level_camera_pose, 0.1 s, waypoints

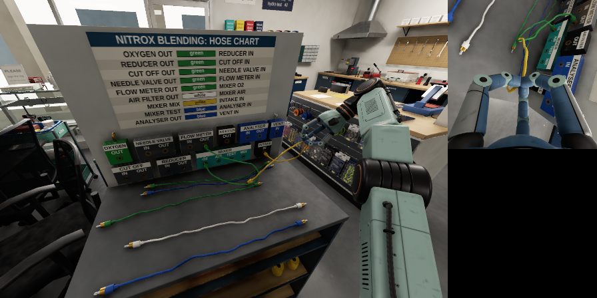R 320 314 570, -65 75 9, -26 -33 91, 0, tips 0 -9 134, 4 1 134, -5 5 134. Base. Head -17 32. Camera 562, 0 53 85, 100 0 0
R580579393435575509474467591000t500500500i500500500m500500500 B500500500 E500500

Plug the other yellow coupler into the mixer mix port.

Rt500511491i487494489m514490488 B500462503 E504501
